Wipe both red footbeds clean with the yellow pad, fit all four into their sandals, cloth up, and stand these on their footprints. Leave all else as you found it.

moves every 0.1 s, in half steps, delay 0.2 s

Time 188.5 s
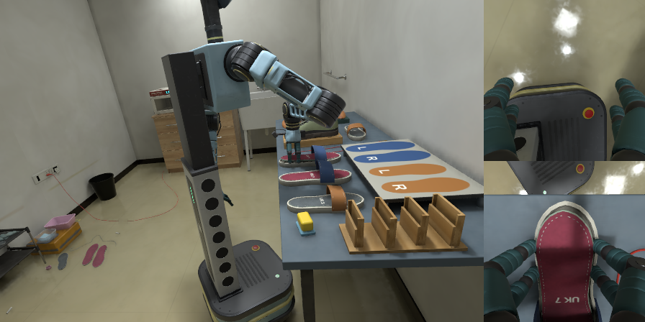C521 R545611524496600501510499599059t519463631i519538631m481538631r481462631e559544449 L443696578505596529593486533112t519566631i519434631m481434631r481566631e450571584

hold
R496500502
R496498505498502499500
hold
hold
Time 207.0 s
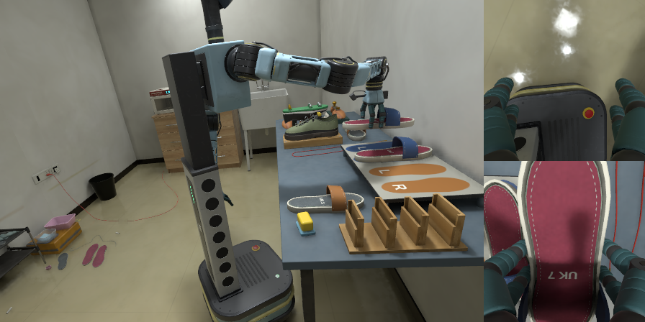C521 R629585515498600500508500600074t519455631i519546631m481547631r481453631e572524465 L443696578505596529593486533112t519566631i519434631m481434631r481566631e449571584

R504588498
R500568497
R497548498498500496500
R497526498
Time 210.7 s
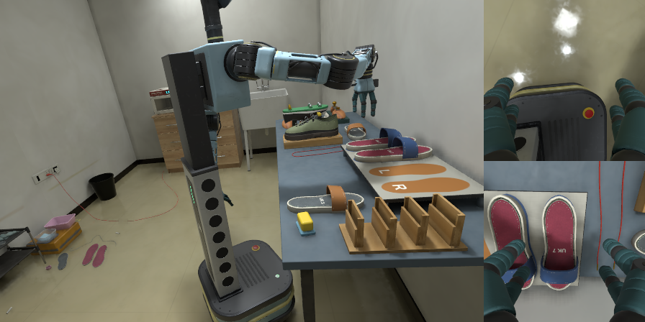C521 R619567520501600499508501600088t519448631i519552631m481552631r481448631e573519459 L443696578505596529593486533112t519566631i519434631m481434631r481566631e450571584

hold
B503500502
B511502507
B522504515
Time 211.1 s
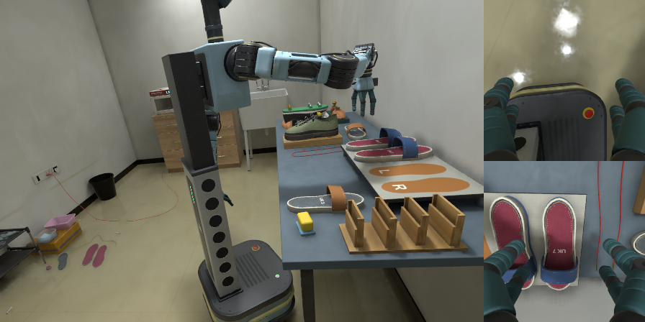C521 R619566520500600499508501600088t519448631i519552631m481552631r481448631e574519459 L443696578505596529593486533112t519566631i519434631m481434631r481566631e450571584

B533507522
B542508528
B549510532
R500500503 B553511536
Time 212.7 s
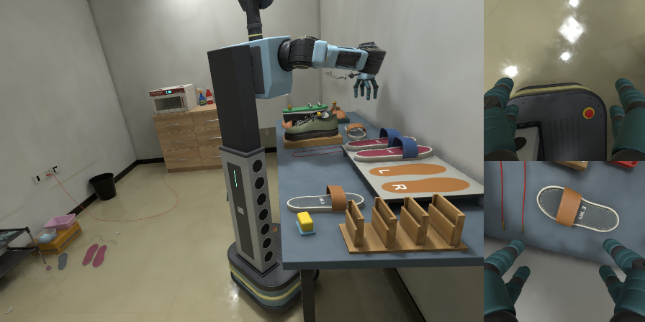C521 R653566592501600500483500599088t519448631i519552631m481552631r481448631e625519522 L468696605498596529582485555112t519566631i519434631m481434631r481566631e474571612

hold
hold
hold
hold
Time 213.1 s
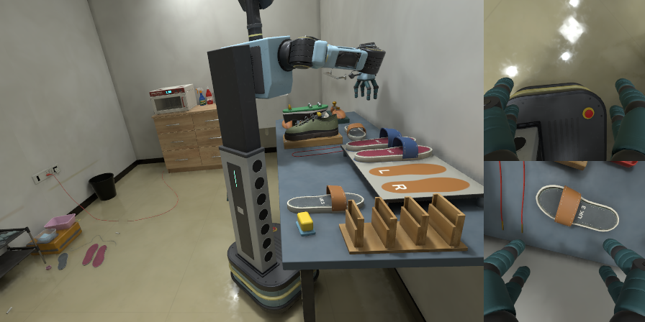C521 R654567593500600499483501599088t519448631i519552631m481552631r481448631e625519522 L469696605497596529582486555112t519566631i519434631m481434631r481566631e474571612

hold
hold
R497508505500518500500
R493516513500538500500
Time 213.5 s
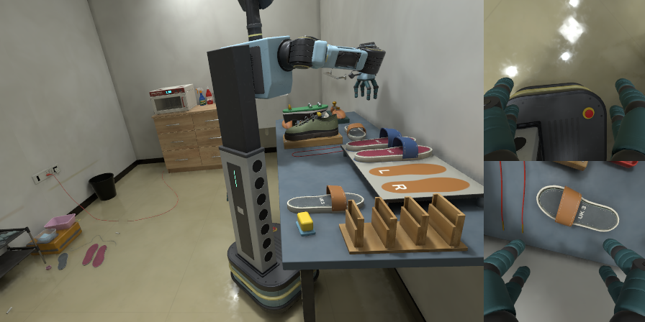C521 R654567593500600499483501599088t519448631i519552631m481552631r481448631e625519522 L469696605497596529583486555112t519566631i519434631m481434631r481566631e474571612

R487530523500564500500
R485542530500584500500
R484550531499598498500
R484552528500604497500
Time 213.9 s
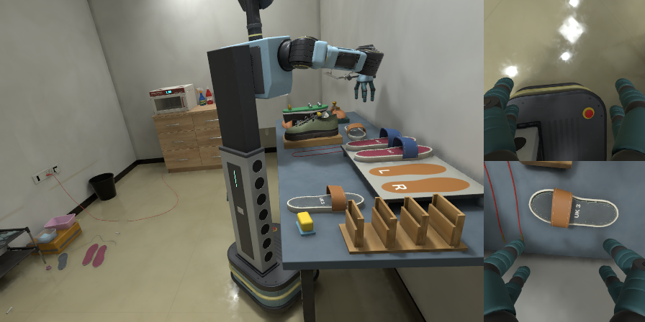C521 R652571596500600499515501599088t519448631i519552631m481552631r481448631e623521526 L469696605497596529582486555112t519566631i519434631m481434631r481566631e474571612

R483554526500606497500
R483558524502606499500
R483562521502606499500e483526521
R483566521502604499500
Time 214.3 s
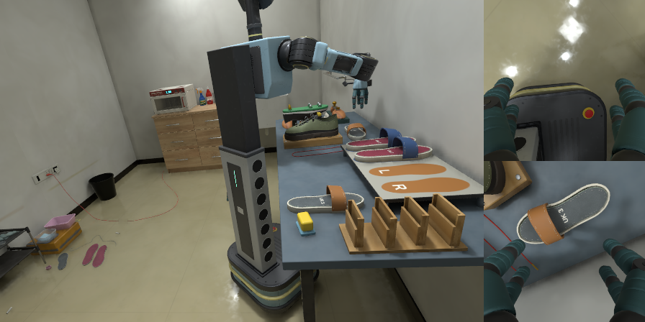C521 R650580601500600498569501572088t519448631i519552631m481552631r481448631e621526531 L469696605497596529582486555112t519566631i519434631m481434631r481566631e474571612

R482568522503604498500
R483568521503602498500
R485558517502588499500
R487544513502568499500
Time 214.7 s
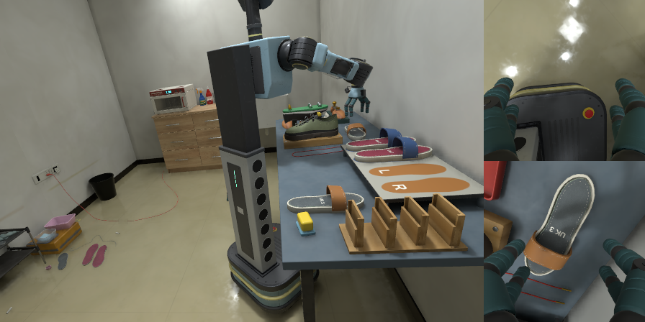C521 R647592605500600499598500519088t519448631i519552631m481552631r481448631e617532535 L469696605497596529582486555112t519566631i519434631m481434631r481566631e474571613

R491526507503542500500
hold
hold
R499500498
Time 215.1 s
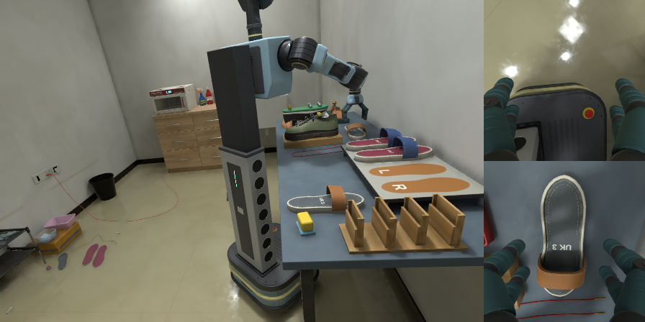C521 R646598607500600500599500487088t519448631i519552631m481552631r481448631e615534537 L469696605498596529582486555112t519566631i519434631m481434631r481566631e474571613

hold
hold
R499514498
R498530497499500498500
R498552497
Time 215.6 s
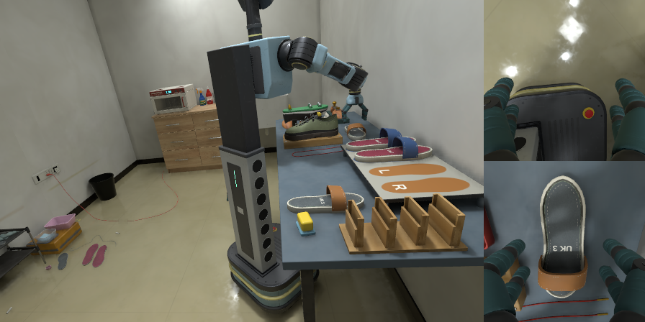C521 R646599607500600500599500487088t519448631i519552631m481552631r481448631e615535537 L469696605498596529582486555112t519566631i519434631m481434631r481566631e474571613

R496566498
R497568500
R497560500
R499546498
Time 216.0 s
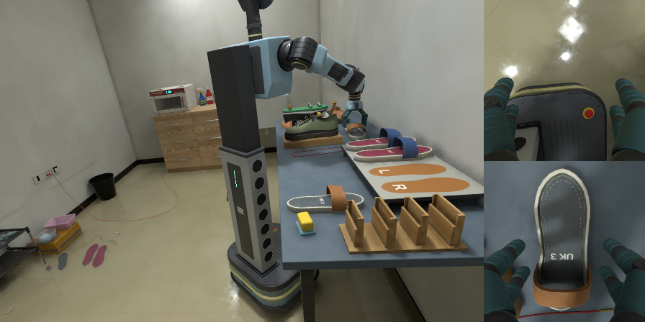C521 R645609606500600499599500487088t519448631i519552631m481552631r481448631e612537540 L469696605497596529582486555112t519566631i519434631m481434631r481566631e474571613

R499532498
hold
hold
hold
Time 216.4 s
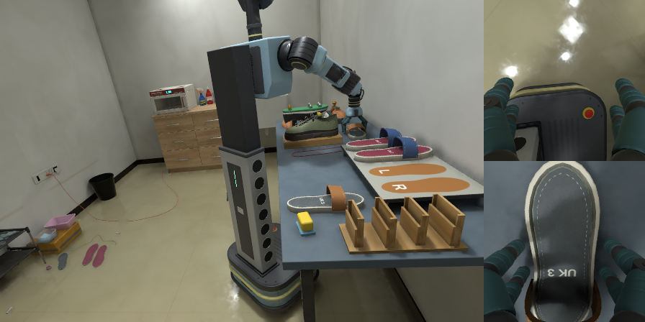C521 R645615607500600500599500487088t519448631i519552631m481552631r481448631e609539543 L469696605497596529582486555112t519566631i519434631m481434631r481566631e474571613

hold
Rt500506500i500494500m500494500r500506500
R499500496t500512500i500488500m500488500r500512500
Ri500488500m500488500r500512500
Rt500511500i500488500m500488500r500512500
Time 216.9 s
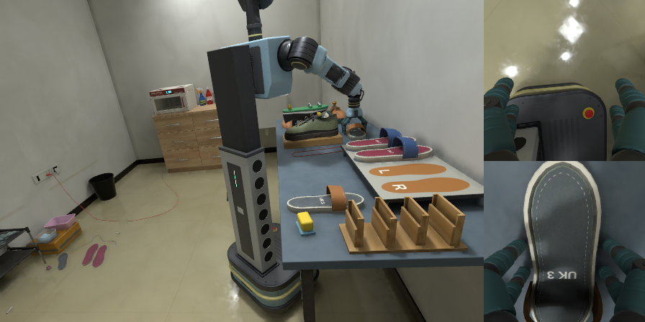C521 R645616606500600500599500487079t519453631i519548631m481548631r481452631e609539542 L469696605498596529582486555112t519566631i519434631m481434631r481566631e474571613

R499498498t500500499i500499500m500499500r500501500
Rt500503500i500494500m500492500r500507500
Rt500508499i500487499m500485499r500514499
Rt500511500i500483499m500481499r500518499
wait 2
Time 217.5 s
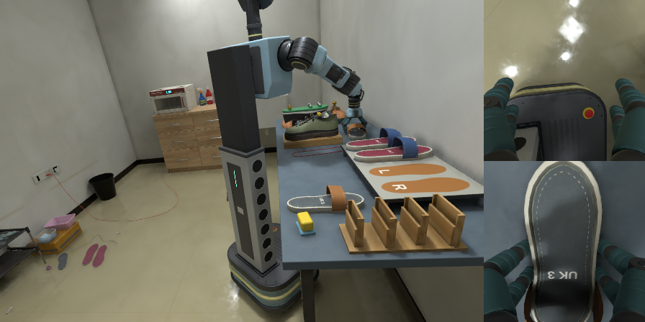C521 R645616606500600500599500487065t519459631i519541631m481542631r481458631e609539542 L469696605497596529582486555112t519566631i519434631m481434631r481566631e474571613

R499478498
R499454498
R499420498e528478471
R498396497
R491378492
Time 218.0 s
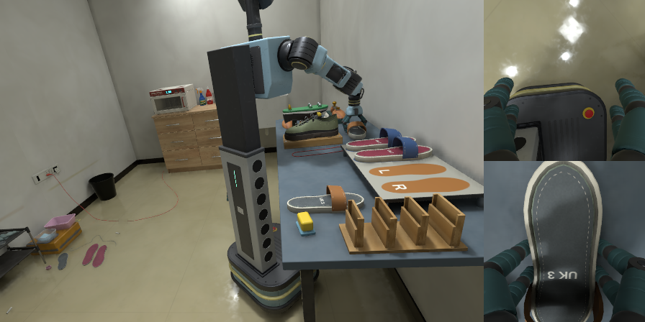C521 R646610606500600500599500487065t519459631i519541631m481542631r481458631e612538539 L469696605497596529583486555112t519566631i519434631m481434631r481566631e474571613

R480370485
R466366473501500502500
R453368463
R451386460e524476453
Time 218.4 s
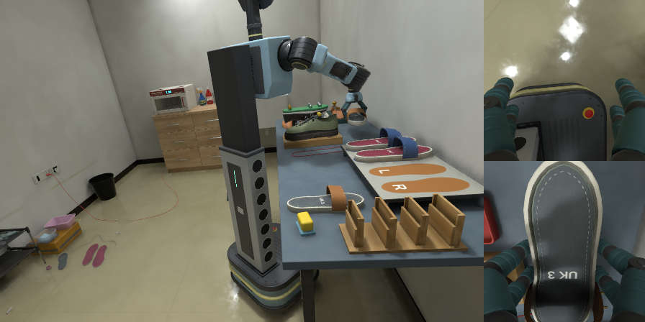C521 R643589605501600501599499487065t519459631i519541631m481542631r481458631e617533532 L469696605497596529583486555112t519566631i519434631m481434631r481566631e474571612

R457412465e518478468
R473446478
hold
hold
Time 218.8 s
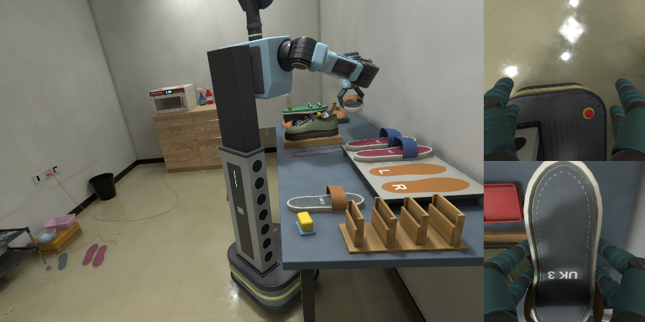C521 R636573599501600501599499487065t519459631i519541631m481542631r481458631e621530524 L469696605497596529582486555112t519566631i519434631m481434631r481566631e474571612

hold
hold
hold
B498497494
B494491484
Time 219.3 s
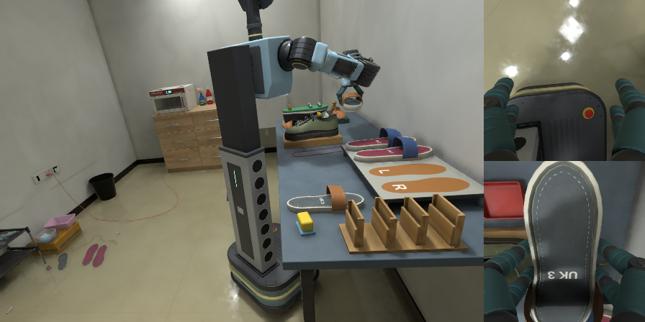C521 R636572599500600501599500487065t519459631i519541631m481542631r481458631e621530524 L469696605497596529583486555112t519566631i519434631m481434631r481566631e474571612

B489484472
R500496490500500500500 B484479461
B480474450
B477469441
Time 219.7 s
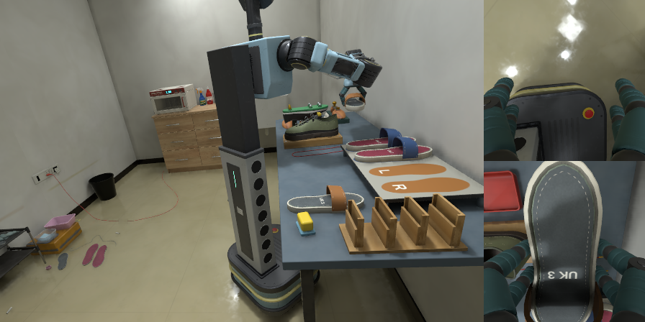C521 R639572586500600500598500481065t519459631i519541631m481542631r481458631e619530508 L472696602499596529586486550112t519566631i519434631m481434631r481566631e479571607

B474465435
B471463429
B469461425
B468460423
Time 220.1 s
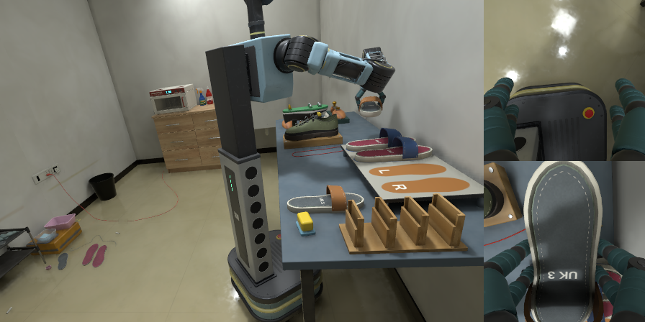C521 R643572544500600500593500464065t519459631i519541631m481542631r481458631e608530469 L482696590504596529593486533112t519566631i519434631m481434631r481566631e491571593

B468459422
B469460423
B470462427
B472465433
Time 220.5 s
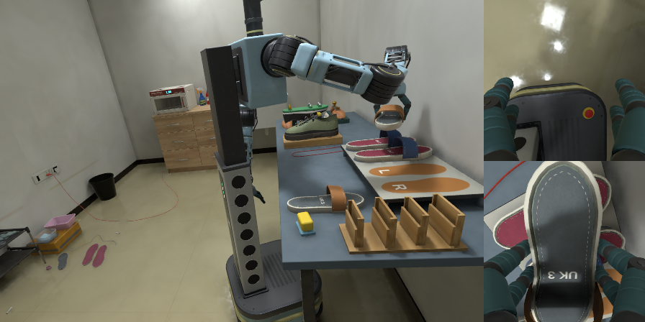C521 R637572490500600500582500443065t519459631i519541631m481542631r481458631e586530426 L491696573511596527598486510112t519566631i519434631m481434631r481566631e500571574

B476468439
B479472447
B483477457
B487483467
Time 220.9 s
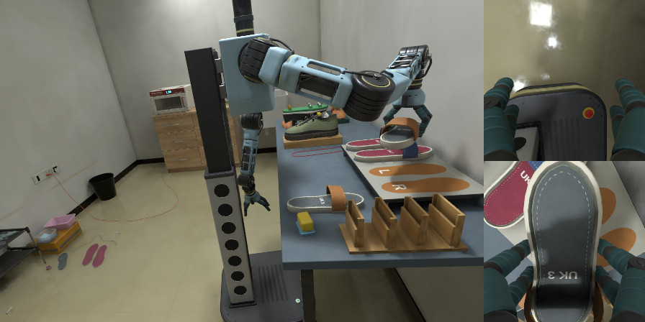C521 R621572446500600501569500428065t519459631i519541631m481542631r481458631e561530396 L496696556516596524599486491112t519566631i519434631m481434631r481566631e505571557

B492488478
B497494490
hold
hold
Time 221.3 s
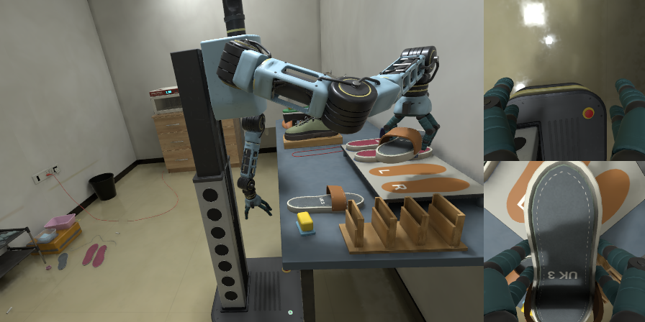C521 R612572428500600500563500422065t519459631i519541631m481542631r481458631e550530386 L497696549518596523597486482112t519566631i519434631m481434631r481566631e506571551

hold
hold
hold
hold
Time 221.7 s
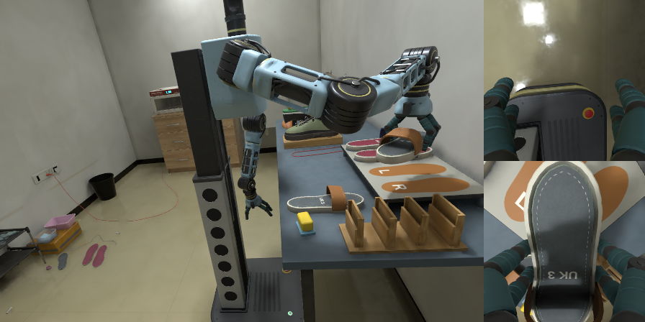C521 R613572429500600500563500422065t519459631i519541631m481542631r481458631e550530386 L497696549518596522597486482112t519566631i519434631m481434631r481566631e506571551

hold
hold
R509514505500484500500
R521536509500468500500
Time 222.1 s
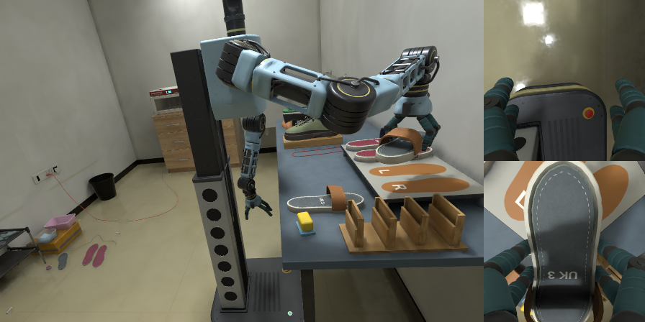C521 R613572429500600500563500422065t519459631i519541631m481542631r481458631e550530386 L497696549518596523597486482112t519566631i519434631m481434631r481566631e506571551

R538564517500442500500
R549582523498422500500
R550582529498408500500
R542570532498402500500
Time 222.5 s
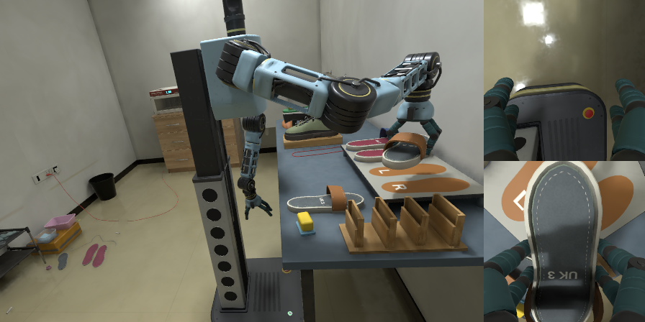C521 R618581431499600500582501443065t519459631i519541631m481542631r481458631e553531391 L497696549518596523597486482112t519566631i519434631m481434631r481566631e506571551

R527544536500400498500
R515524536500400498500
R505510537500400498500
R501504538500400500500
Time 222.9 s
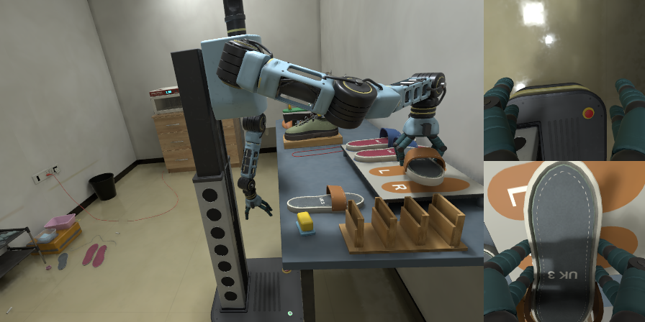C521 R624591436499600500599501489065t519459631i519541631m481542631r481458631e557531400 L497696549518596523597486482112t519566631i519434631m481434631r481566631e506571551

R498502540500402500500e511488524
R496502540500402500500e511488522
R494506542500402500500e507490521
R494506540500402500500
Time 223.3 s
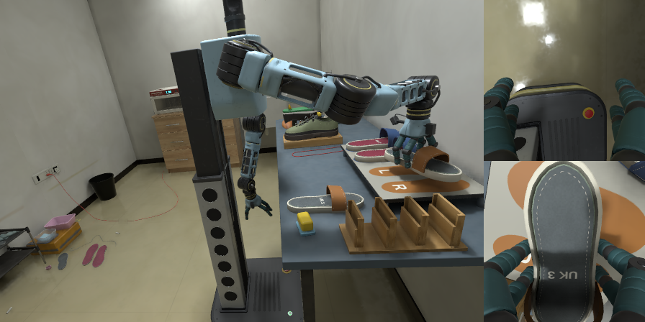C521 R625592443500600500589501546065t519459631i519541631m481542631r481458631e559529405 L497696549518596523597486482112t519566631i519434631m481434631r481566631e506571551

R494506542500402500500
R494508540500402500500
R495516538500412500500
R496526532500424498500
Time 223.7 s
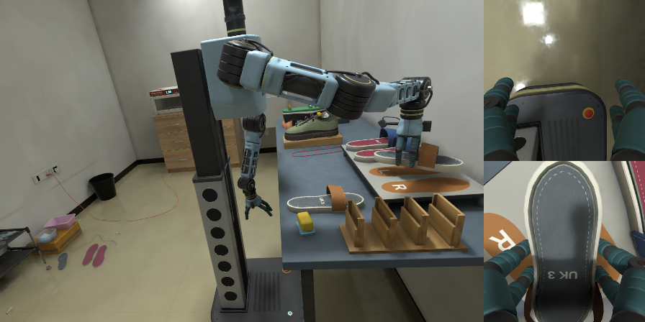C521 R624593450499600500549501587065t519459631i519541631m481542631r481458631e560529409 L497696549518596523597486482112t519566631i519434631m481434631r481566631e506571551

R495538522500450498500
R495546509
R496540501500492500500
R498526498
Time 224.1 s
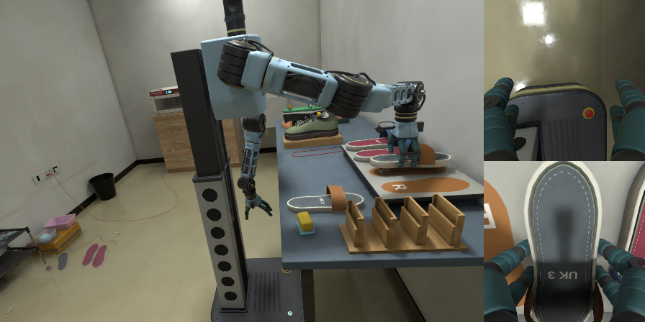C521 R623599455500600500510500600065t518459631i519541631m481542631r481458631e560530414 L497696549518596522597486482112t519566631i519434631m481434631r481566631e506571551

R498512500
hold
hold
hold
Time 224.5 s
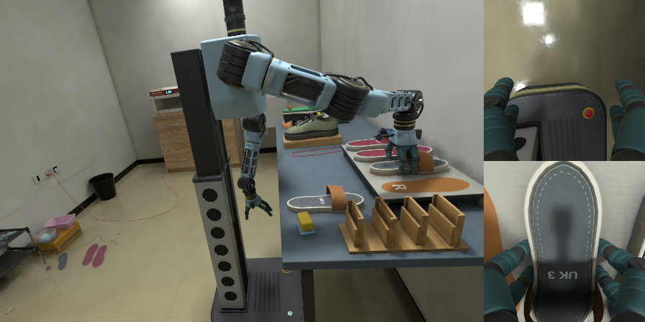C521 R623603455500600500508500600065t518459631i519541631m481542631r481458631e560532415 L497696549518596523597486482112t519566631i519434631m481434631r481566631e506571551

Rt500507500i500488499m500487499r500513499
R498496498t500502500i500496500m500495500r500504500
Rt500499500i500501500m500501500r500499500
Rt500497500i500503500m500503500r500497500
R498496500t500495500i500505500m500505500r500495500
Rt500491500i500509500m500508500r500492500
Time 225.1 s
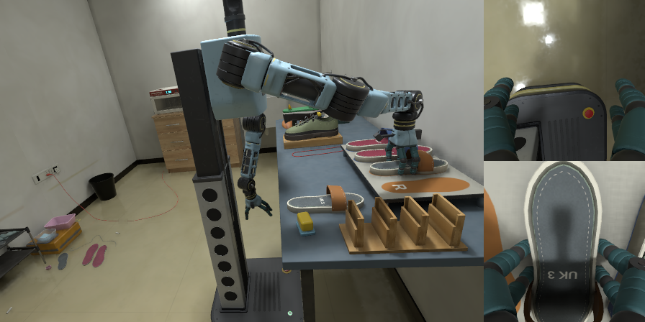C521 R623603455500600500508500600069t518457631i519543631m481544631r481456631e560532415 L497696549518596523597486482112t519566631i519434631m481434631r481566631e506571551

Rt500494500i500507500m500506500r500494500
Rm500503500r500497500
R498488500t500497500i500504500m500503500r500497500
R498468500
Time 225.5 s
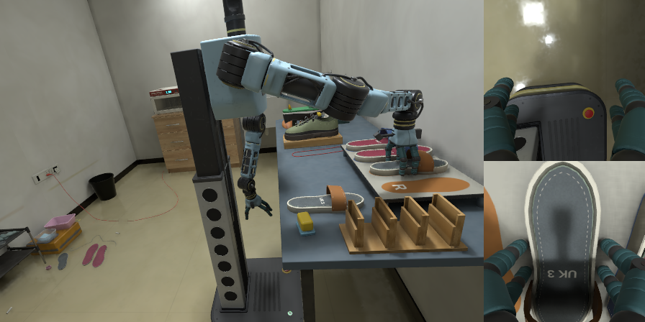C521 R623603455500600500508500600084t518450631i519550631m481550631r481449631e560531415 L497696549518596523597486482112t519566631i519434631m481434631r481566631e506571551

R496438499
R492412497e509466465
R479402493
R457414488
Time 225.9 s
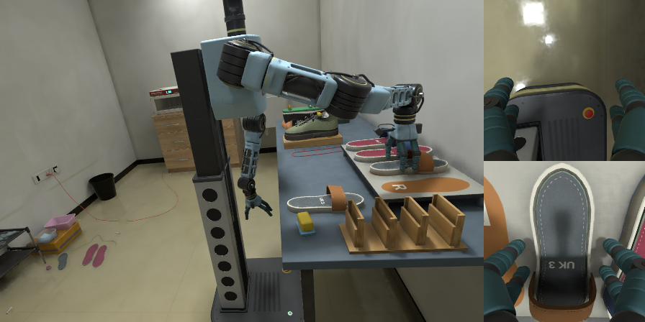C521 R623594455500600500508500600088t518447631i519552631m481552631r481448631e561529411 L497696549518596523597486482112t519566631i519434631m481434631r481566631e506571551

R426442480500502500500
R396474467
R368500459502504502500
R352516457502504502500
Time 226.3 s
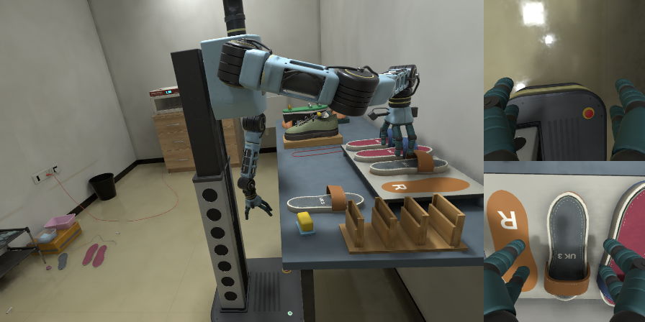C521 R613583452501600500509500600089t518447631i519552631m481552631r481447631e558527398 L497696549518596522597486482112t519566631i519434631m481434631r481566631e506571551

R345526456499506504500e427520399
R341532456499506504500e424512407
R341536456e419510414
R343538456499504504500
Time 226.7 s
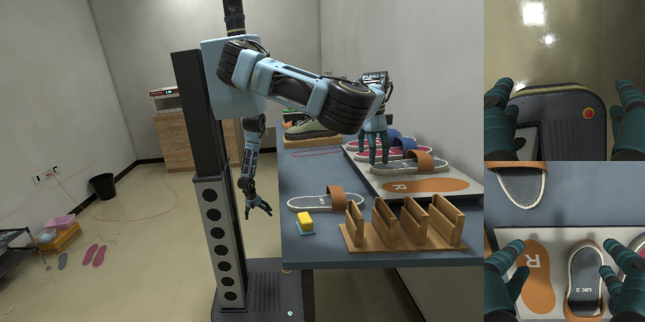C521 R589587445501600500512500599089t518447631i519552631m481552631r481447631e546530381 L497696549518596523597486482112t519566631i519434631m481434631r481566631e506571550

R342540458502504502500
R342544458500506502500
R356540462
R381534469499504504500
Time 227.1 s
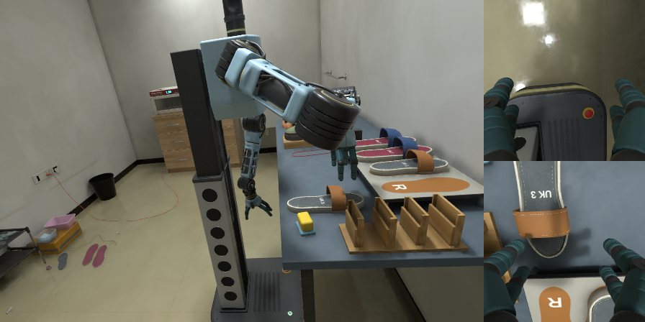C521 R563593437501600500515500599089t518447631i519552631m481552631r481447631e531532368 L497696549518596523597486482112t519566631i519434631m481434631r481566631e506571551

R418522481
R455512490
hold
hold
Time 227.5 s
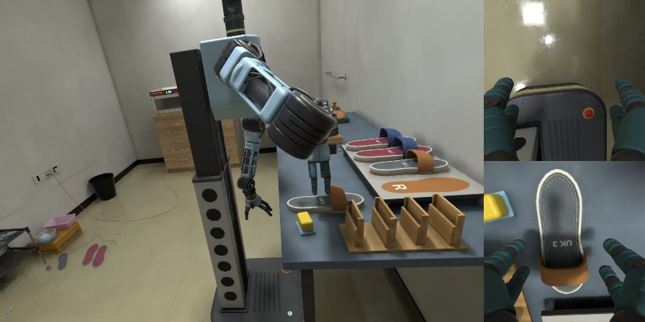C521 R547598433500600500516500599089t518447631i519552631m481552631r481447631e521531362 L497696549518596523597486482112t519566631i519434631m481434631r481566631e506571551

R498500500
hold
R498502500
R498514498
R498532498500498498500
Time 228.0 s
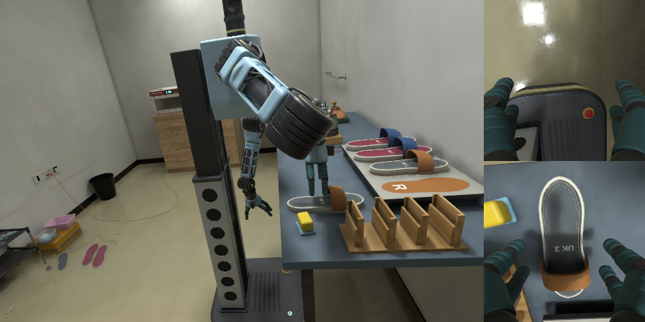C521 R546598433500600500516500599089t518447631i519552631m481552631r481447631e521531362 L497696549518596523597486482112t519566631i519434631m481434631r481566631e506571551

R499552496500496498500
R499568496
R499568496500496500500
R498562498
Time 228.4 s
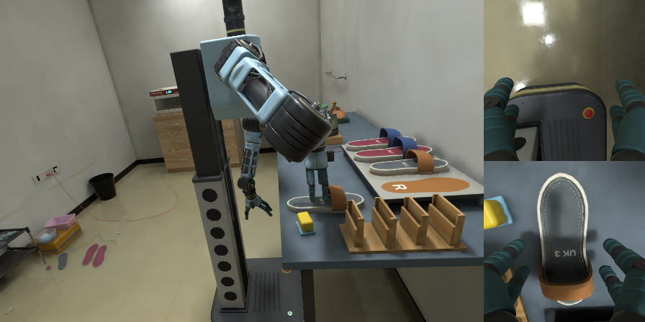C521 R546606432500600500515500599089t518447631i519552631m481552631r481447631e520533363 L497696549518596523597486482112t519566631i519434631m481434631r481566631e506571551

R498546500
R498532500
R498518500
hold
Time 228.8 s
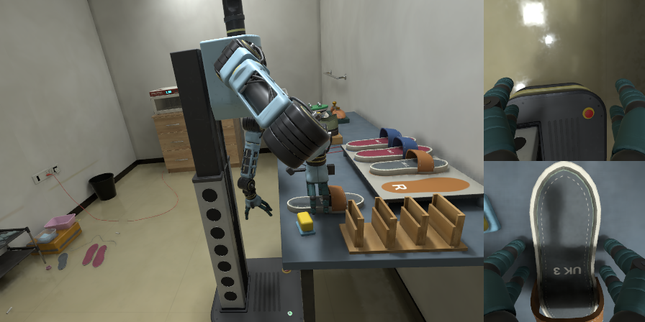C521 R546615432500600500514500599089t518447631i519552631m481552631r481447631e519536364 L497696549518596523597486482112t519566631i519434631m481434631r481566631e506571551

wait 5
R502500502
hold
hold
hold
